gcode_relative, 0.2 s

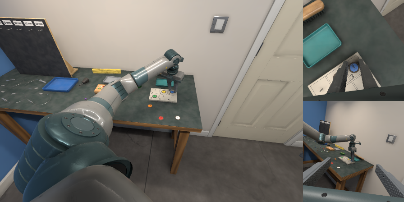R 590 -87 257, 11 99 -7, 99 -10 10, 128. L 689 512 34, 25 7 -97, 27 -96 0, 31. Camera 110 64 593, 48 56 -68, 75 -66 0

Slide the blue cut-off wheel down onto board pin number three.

T2 G91 G1 X-0.9 Y-0.4 Z-1.2 A0.0 B0.0 C0.0 S25.1
